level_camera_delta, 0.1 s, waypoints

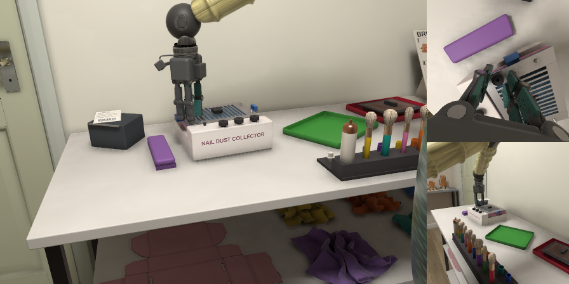R -76 279 941, 0 100 0, 43 0 90, 32. Base. Camera 387, -2 37 93, 100 4 0

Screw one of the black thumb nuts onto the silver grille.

R500501499500450500500 B500500500
